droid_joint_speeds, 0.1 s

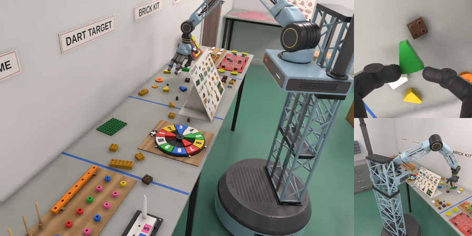R joints 64 59 29 93 142 -38 115, 582 -492 77, 4 3 -100, 67 74 5, 31, tips 0 -30 158, 30 109 169, 0 24 160, -30 110 168. Torso joints 631. Base. Camera 675 1365 826, -3 -85 -53, -100 0 6

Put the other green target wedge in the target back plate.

[-0.32, -0.13, -0.04, 0.27, -0.03, 0.13, 0.32, 0.89, 0.000, 0.000, 0.000, 0.000, 0.000, 0.000, 0.000, 0.000, 0.000, 0.000, 0.000, 0.000, 0.000, 0.000, 0.000, 0.00]
